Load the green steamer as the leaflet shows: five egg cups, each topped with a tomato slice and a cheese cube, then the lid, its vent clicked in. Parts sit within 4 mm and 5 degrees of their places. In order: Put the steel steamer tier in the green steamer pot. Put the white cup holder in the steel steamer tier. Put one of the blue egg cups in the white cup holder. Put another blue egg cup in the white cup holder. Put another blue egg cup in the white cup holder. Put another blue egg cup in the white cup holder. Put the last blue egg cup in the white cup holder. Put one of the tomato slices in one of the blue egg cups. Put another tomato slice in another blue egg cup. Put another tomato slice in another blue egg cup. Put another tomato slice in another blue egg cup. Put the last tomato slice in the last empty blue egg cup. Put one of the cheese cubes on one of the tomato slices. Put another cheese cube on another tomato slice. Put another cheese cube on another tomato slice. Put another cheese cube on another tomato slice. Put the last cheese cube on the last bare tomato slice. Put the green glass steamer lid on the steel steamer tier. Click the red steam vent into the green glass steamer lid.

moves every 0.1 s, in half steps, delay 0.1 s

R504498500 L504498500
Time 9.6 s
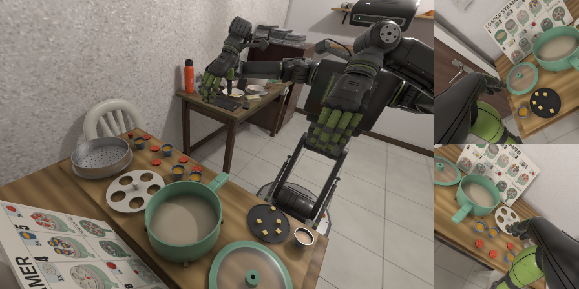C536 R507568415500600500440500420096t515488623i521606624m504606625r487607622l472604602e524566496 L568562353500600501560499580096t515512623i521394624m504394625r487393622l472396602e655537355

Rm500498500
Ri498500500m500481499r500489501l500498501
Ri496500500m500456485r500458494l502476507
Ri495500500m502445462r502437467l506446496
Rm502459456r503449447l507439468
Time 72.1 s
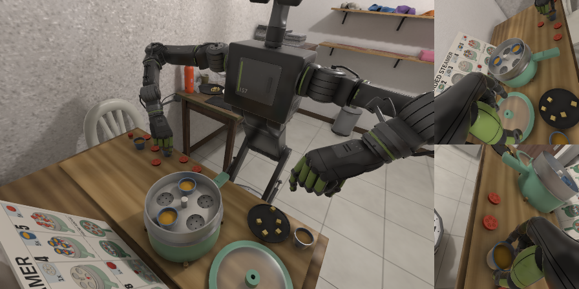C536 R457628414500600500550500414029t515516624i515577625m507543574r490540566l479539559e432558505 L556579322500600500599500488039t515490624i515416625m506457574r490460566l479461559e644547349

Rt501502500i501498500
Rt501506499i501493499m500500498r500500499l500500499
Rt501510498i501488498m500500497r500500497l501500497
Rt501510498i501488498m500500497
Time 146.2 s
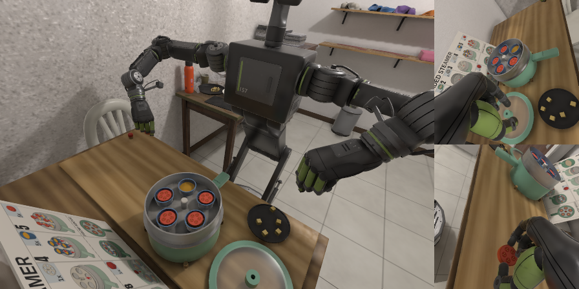C536 R438619424500600500551500414017t517524606i517568607m506543568r490541560l478540555e437552516 L556579322500600500599500488009t515471624i515436625m506457575r490460566l479461559e644547349

R556468413500494500500
R558470415500494500500
R558470413498494500500
R556470413498494500500
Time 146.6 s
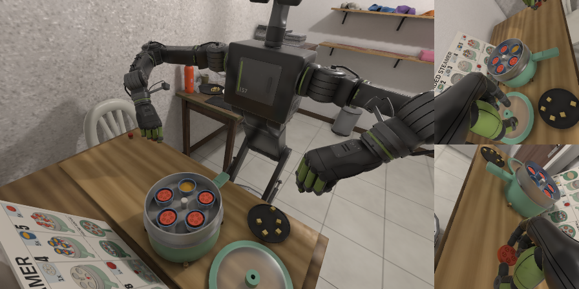C536 R451612404500600501555501417017t517524606i517568607m506543568r490541560l478540555e430556499 L556579322500600500599500488009t515471624i515436625m506457575r490460566l479461559e644548349

R556470415498494500500
R558468415498494500500e493500398
R556470417500494500500e499492396
R556474415500494502500
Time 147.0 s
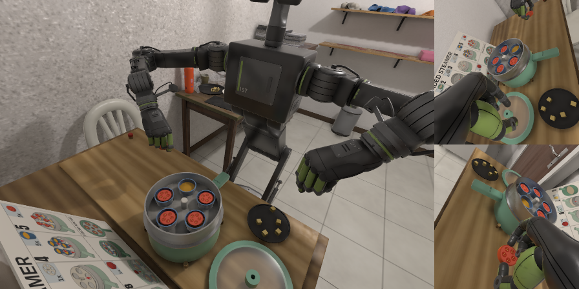C536 R463606384500600500559500419017t517524606i517568607m506543568r490541560l478540555e426558477 L555579322500600500599500488009t515471624i515436625m506457575r490460566l479461559e644547349

R556478415498494500500
R558484413498492500500
R556494413498490500500
R556502415498488500500e539502402
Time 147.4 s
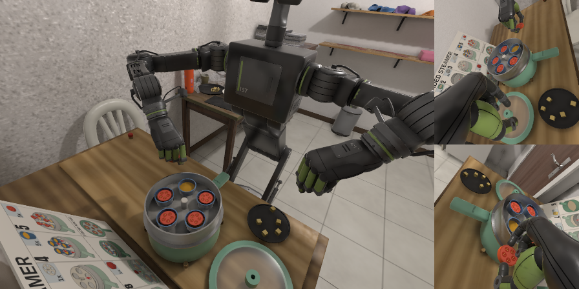C536 R476602364500600501564501423017t517524606i517568607m506543568r490541560l478540555e429558453 L556579322500600500599500488009t515471624i515436625m506457575r490460566l479461559e645547349

R552504420498488500500e542496410
R539502440498492500500i501497499e537500432
R524500463498496500500i501496499
R511500487m500501499r500500499l501500499
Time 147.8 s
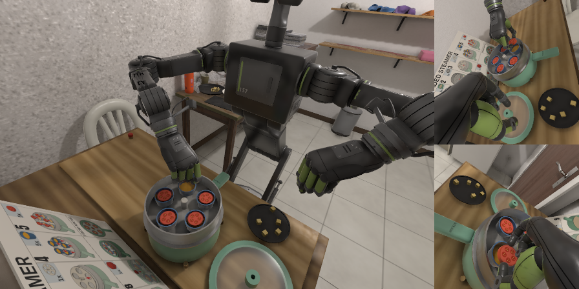C536 R486603347500600501569501428017t517524606i517568607m506543568r490541560l478540555e438558434 L556579322500600500599500488009t515471624i515436625m506457575r490460566l479461559e645547349

Rt500502499i500496499
Ri500497499
hold
Rt500501500m500499501r500500501l500500501
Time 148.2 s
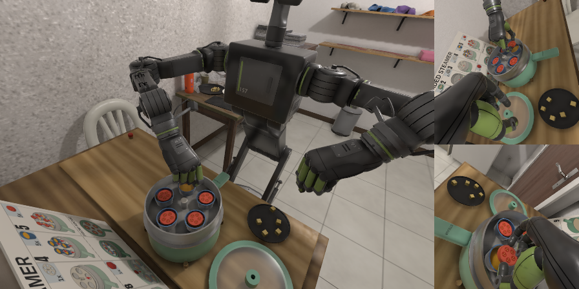C536 R487603346500600500569500428017t517524606i517568608m506544567r490541560l479540554e439558432 L556579322500600500599500488009t515471624i515436625m506457575r490460566l479461559e644547349

hold
hold
R498498504
hold
